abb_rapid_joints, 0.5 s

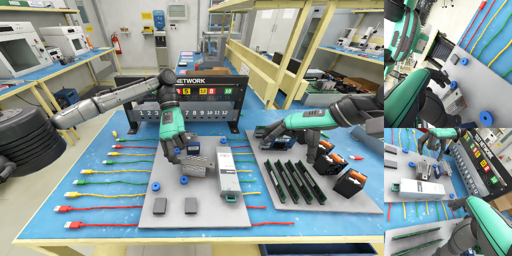R joints 91 86 -74 119 105 -62 -19, 445 -266 131, -1 0 -100, 64 77 -1, 96, tips 15 -12 123, 23 106 124, 6 106 126, -10 40 66, -22 39 59. L joints 94 20 -84 65 122 -110 -142, 484 45 84, -4 -34 -94, 99 -12 0, 68, tips 15 -5 124, 24 -88 126, 6 -89 125, -10 -40 66, -21 -39 60. Torso joints 219. Base. Camera 160 0 431, 79 0 -62, 0 -100 0
T_ROB_R: MoveAbsJ [90.7,86.0,-74.3,119.3,104.8,-62.2,-18.7], vmax, fine, tool0;
T_ROB_R: g_MoveTo 96.0;
T_ROB_R: Set_thumb [14.9,-12.2,122.9];
T_ROB_R: Set_index [23.5,106.1,124.2];
T_ROB_R: Set_middle [5.9,106.1,125.7];
T_ROB_R: Set_ring [-9.8,40.3,66.0];
T_ROB_R: Set_little [-21.5,39.0,59.3];
T_ROB_L: MoveAbsJ [94.1,19.8,-83.7,64.5,122.0,-109.9,-141.9], vmax, fine, tool0;
T_ROB_L: g_MoveTo 68.5;
T_ROB_L: Set_thumb [14.8,-5.1,124.4];
T_ROB_L: Set_index [23.7,-88.3,125.5];
T_ROB_L: Set_middle [5.9,-88.8,125.0];
T_ROB_L: Set_ring [-10.0,-40.1,66.1];
T_ROB_L: Set_little [-21.4,-38.9,59.7];
Set_torso [218.6];
Set_base [0.0,0.0,0.0];

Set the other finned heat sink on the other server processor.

T_ROB_R: MoveAbsJ [90.8,85.8,-74.2,119.3,104.7,-62.3,-18.5], vmax, fine, tool0;
T_ROB_R: Set_thumb [14.8,-11.7,123.5];
T_ROB_R: Set_index [22.7,105.9,124.6];
T_ROB_R: Set_middle [6.1,105.7,125.7];
T_ROB_R: Set_little [-21.3,38.9,59.4];
T_ROB_L: MoveAbsJ [94.8,15.3,-84.7,66.7,124.1,-106.3,-137.2], vmax, fine, tool0;
T_ROB_L: g_MoveTo 68.9;
T_ROB_L: Set_thumb [14.9,-4.0,124.3];
T_ROB_L: Set_index [23.7,-88.6,125.5];
T_ROB_L: Set_middle [6.0,-88.6,125.0];
T_ROB_L: Set_ring [-10.0,-40.2,66.0];
T_ROB_L: Set_little [-21.5,-38.9,59.7];
Set_base [0.0,0.1,0.0];
